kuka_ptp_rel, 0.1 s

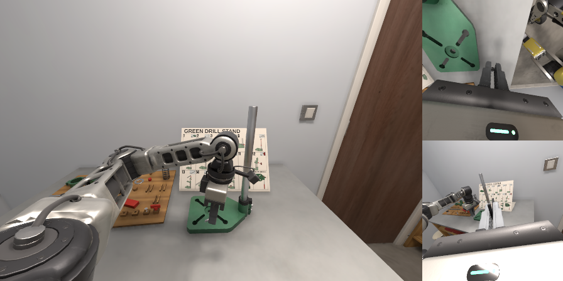R joints 86 81 -68 117 -18 37 -59, 416 -169 368, 34 94 -3, 94 -34 0, 4. L joints 70 62 -59 124 -84 112 3, 326 258 117, -15 4 -99, -84 -52 11, 9. Torso joints 354. Base. Head 43 20. Camera 108 64 448, 69 64 -34, 68 -73 0

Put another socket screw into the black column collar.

R: PTP_REL {A1 0.54, A2 -0.32, A3 0.13, A4 -0.44, A5 -0.43, A6 0.30, A7 0.94}
R: GRIP(0.4)
L: PTP_REL {A1 7.25, A2 -4.11, A3 -8.23, A4 -4.18, A5 2.30, A6 0.52, A7 0.74}
L: GRIP(0.0)
SET_torso({t1 -4.1})
